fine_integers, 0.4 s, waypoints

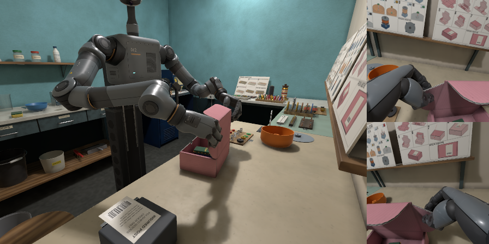R 659 -194 993, 2 71 -70, 100 -2 1, 0, tips 17 39 123, 24 54 124, 6 53 125, -13 53 121. L 613 69 993, 25 -66 -71, -94 -35 0, 0, tips 17 -37 123, 24 -51 124, 6 -52 124, -13 -52 121. Base. Camera 902 -670 1204, -58 76 -30, 80 61 -1
65933,-19430,99349,-17718,-17495,-7484,0,1697,3916,12337,2408,5350,12391,560,5343,12520,-1313,5338,12114,61301,6866,99276,20956,-14630,8732,0,1702,-3748,12329,2387,-5143,12434,560,-5215,12396,-1299,-5186,12133,0,0,0

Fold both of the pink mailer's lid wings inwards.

64691,-19119,98949,-20542,-14932,-8680,0,1888,5817,11604,2305,4617,12075,560,4553,12127,-1317,4982,11932,60224,6299,98876,23547,-11526,9817,0,1912,-5623,11607,2297,-4041,12024,560,-4709,12199,-1287,-4761,11956,-3,0,-2
